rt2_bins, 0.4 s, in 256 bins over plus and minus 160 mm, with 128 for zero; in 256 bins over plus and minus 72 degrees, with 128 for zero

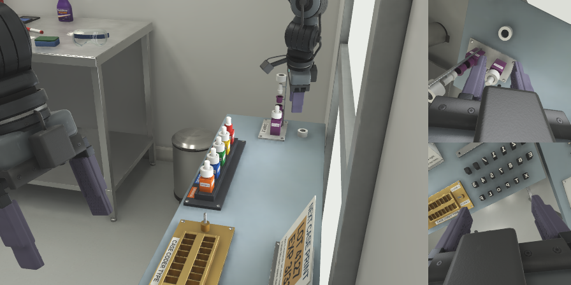R 379 -274 271, 34 0 -94, 0 -100 0, 94. L 349 578 111, -8 27 -96, 45 -85 -27, 40. Base. Camera 713 -544 586, -43 78 -46, 87 49 1

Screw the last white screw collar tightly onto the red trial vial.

0 128 128 128 128 128 128 0 141 150 110 130 104 204 146 128 128 128
